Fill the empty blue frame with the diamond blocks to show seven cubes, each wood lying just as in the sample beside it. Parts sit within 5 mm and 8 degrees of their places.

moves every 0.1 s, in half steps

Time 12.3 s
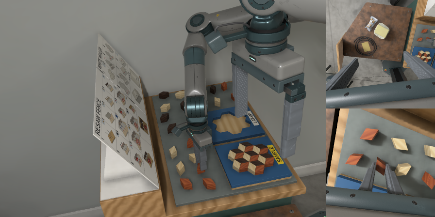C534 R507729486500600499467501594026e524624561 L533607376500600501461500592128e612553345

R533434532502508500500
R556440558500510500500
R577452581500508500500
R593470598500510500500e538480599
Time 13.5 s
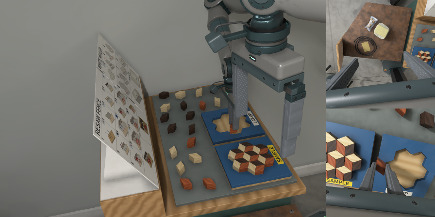C534 R547719529500600500482500598026e546616604 L533606376500600501461500592128e612553345

R597500601502510500500
R584502583500510498500
R566506565
R540506537500504500500
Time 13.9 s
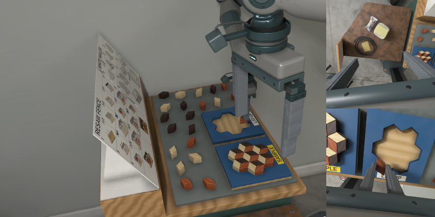C534 R560720542500600499486501599026e560614617 L533606376500600501461500592128e611553345

hold
R507500505
hold
hold
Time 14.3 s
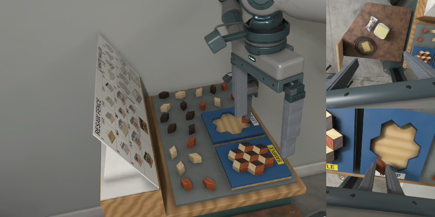C534 R561720543500600500487500599026e562614619 L533607376500600501461500592128e611554345

hold
hold
R504498499
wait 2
R504504499
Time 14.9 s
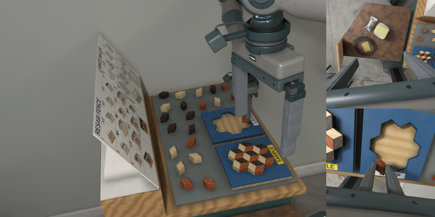C534 R561720543500600500487500599026e562614619 L533606376500600501461500592128e611553345

R504512499
R504522501e485506487
R502532500
R502542500500500500500
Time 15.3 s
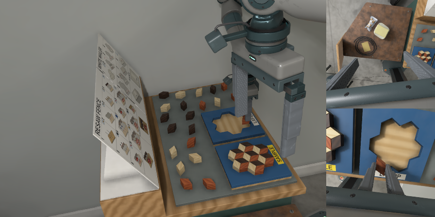C534 R561723543500600500487500599026e561615618 L533606376500600501461500592128e611554345

R504546497
R506538497
R506524497500500500513
hold
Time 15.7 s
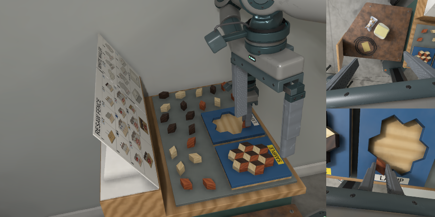C534 R561730543500600500487500599031e558618615 L533606376500600501461500592128e611553345

hold
hold
hold
hold
R502476500500504500500
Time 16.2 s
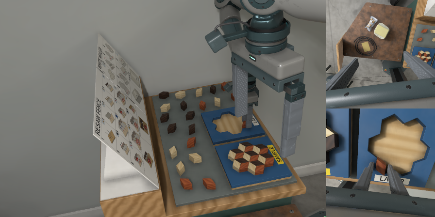C534 R562730543500600500487500599039e558618615 L533606376500600501461500592128e611553345

R501456506500508500500
R494452532500522500500
R484464564500534500500
R472480597500544500500
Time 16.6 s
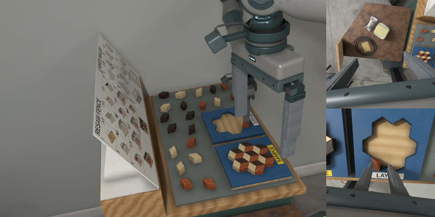C534 R560724549500600500499500600039e564614620 L533607376500600501461500592128e611553345

R465490623500548500500
R460496640500550500500
R459496645500550502500
R457498647500550502500
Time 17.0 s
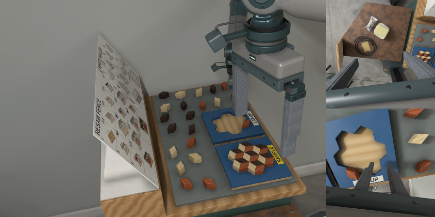C534 R553723570501600499526501597039e581605630 L533606376500600501461500592128e611554345

R457496647502550502500
R457496647502550500500e570474527
R457496647502550500500e559482521
R457498647500550502500e550490515
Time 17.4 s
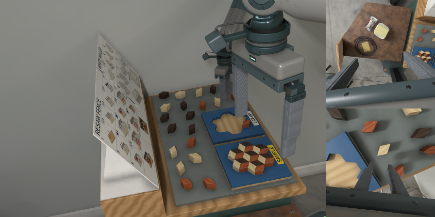C534 R546723594501600500551500586039e594600635 L533606376500600501461500592128e611554345

R457498647500550502500e536490509
R458498649500550502500e526494507
R459498645502550502500e513500504
R465506621502546502500
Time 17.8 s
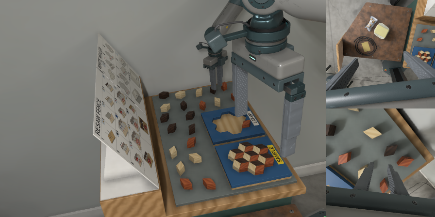C534 R539724617500600499573500568039e599599637 L533606376500600501461500592128e611553345

R475516591502540500500
R486516554502526500500
R493510528
R500502510500506502500
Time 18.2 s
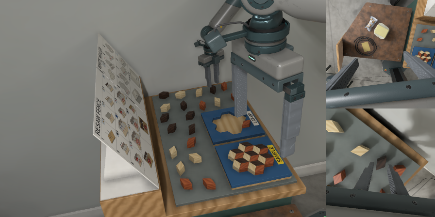C534 R536726626501600500582500557039e597600636 L533607376500600501461500592128e611554345

R503498504
hold
hold
R502514500502498500500
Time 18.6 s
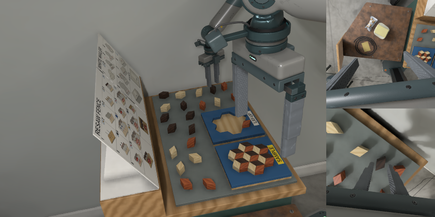C534 R537726627500600499583500556039e598600636 L533606376500600501461500592128e611553345

R502528500
R502530500
R502522500
hold
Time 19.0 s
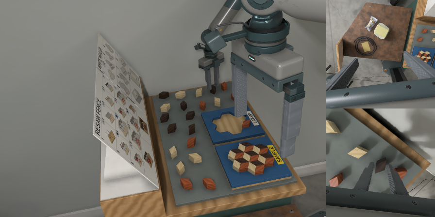C534 R536731627500600500582500557039e594601635 L533607376500600501461500592128e611554345

hold
hold
R504498499500500500475
hold
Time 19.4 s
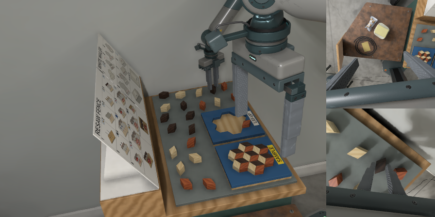C534 R536731627500600500582500557026e594601635 L533606376500600501461500592128e611553345

hold
R502498498
R502494498
R502476498500494502500
R505456493500488502500
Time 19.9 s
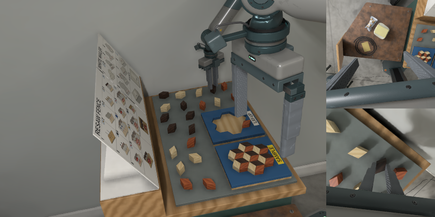C534 R536730627500600500581500558026e594601635 L533606376500600501461500592128e611554345

R510440478500474500500
R516436456498464500500
R526444424500456500500e532490508
R534458393500452500500e524494506
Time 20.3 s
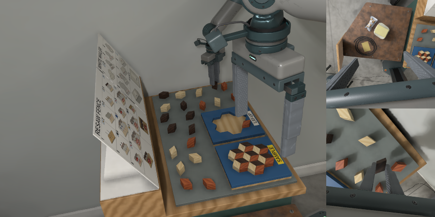C534 R539721619500600500569500573026e601598637 L533606376500600501461500592128e611553345

R542474372500452500500
R544486363498452500500
R546494359498452498500
R548496358498450498500
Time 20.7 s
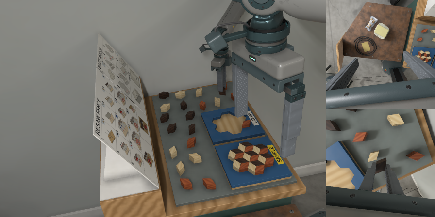C534 R545718598500600500547500588026e600598637 L533606376500600501461500592128e611553345

R548498358500450498500
R548498360500450500500
R548498360500452500500
R546498359498452500500
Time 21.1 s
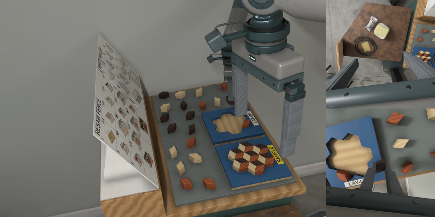C534 R552718576500600501521499598026e591601634 L533606376500600500461500592128e611553345

R546498359498452500500
R544498363498452500500
R540502384500456500500
R532506412500462500500
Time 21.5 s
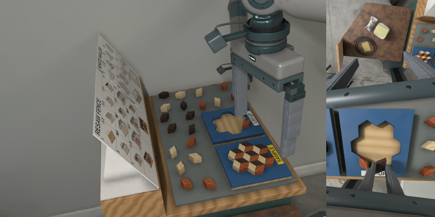C534 R558719555500600501496499600026e576608628 L533606376500600500461500592128e611553345

R520506447500474500500
R513504473498486498500
hold
hold
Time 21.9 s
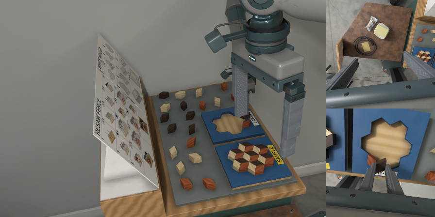C534 R560720550500600500487500599026e570611624 L533606376500600501461500592128e611553345

hold
hold
hold
hold
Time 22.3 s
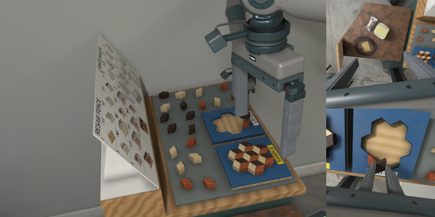C534 R560720550501600500487501599026e570611624 L533606376500600501461500592128e611553345

hold
R502496500
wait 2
R502498498
Re489496494
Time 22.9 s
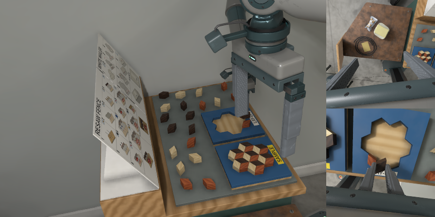C534 R560719550501600499487501599026e570611624 L533606376500600501461500592128e611553345

hold
R502500500
R504502499
R504510499
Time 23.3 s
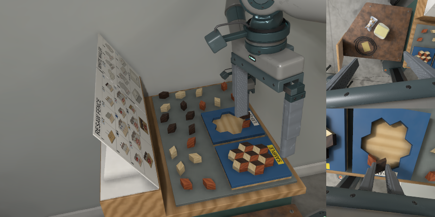C534 R560720550501600500487501599026e569610624 L533606376500600501461500592128e611553345

R505520495
R505532495
R503538495
R504534497
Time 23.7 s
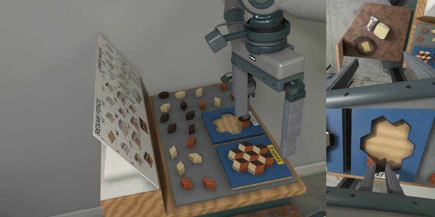C534 R560725550501600500487500599026e567612622 L533606376500600501461500592128e611553345

R504524499500500502500
R506512499500500502513
hold
hold
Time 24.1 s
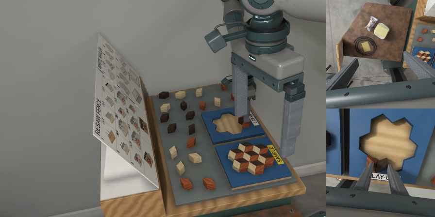C534 R561728550500600500487500599039e565614621 L533606376500600501461500592128e611553345

hold
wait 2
R496486493
R490474480500502500500
R475470454500506500500
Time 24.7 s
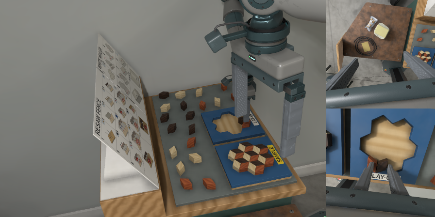C534 R560726549500600500487500599039e565614621 L533606376500600501461500592128e611553345

R461476426500508500500
R446486401500510500500
R437492384500510500500
R433496377500510500500
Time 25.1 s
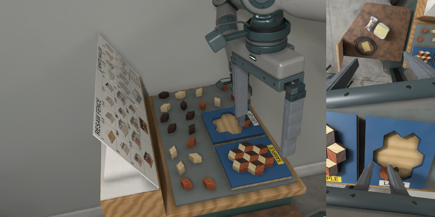C534 R552723536500600500492500600039e554617611 L533606376500600500461500592128e611553345

R431496375500510500500e400526387
R433496375500512500500
R431496375500512502500
R432498373500512502500
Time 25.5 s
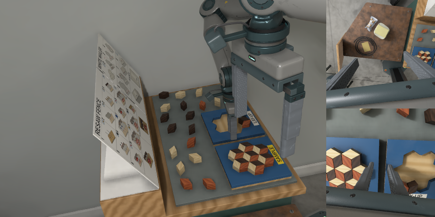C534 R541723516500600500498500600039e539622594 L533606376500600500461500592128e611553345

R430498373500510502500
R430498373500510500500
R430496373498510500500e446510378
R431496375498510500500
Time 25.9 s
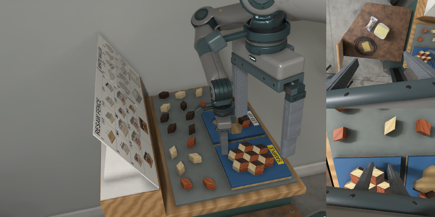C534 R529724496501600501504499600039e529625575 L533606376500600500461500592128e612553345

R431496375498510502500
R431498375498510502500
R433500379500510502500
R443508397500510500500
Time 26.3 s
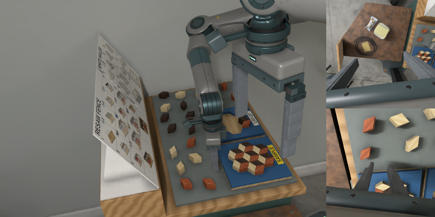C534 R518724476500600500510500600039e523626556 L533606376500600501461500592128e612553345

R456516423500508500500
R475516454498506502500
hold
hold
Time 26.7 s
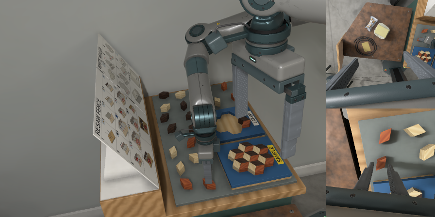C534 R512726466500600501514499599039e521628545 L533607376500600501461499592128e612553345

hold
hold
hold
hold
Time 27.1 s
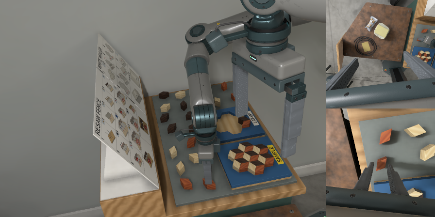C534 R512726466500600500514500599039e521629545 L533606376500600501461500592128e612553345

hold
R501500504
hold
hold
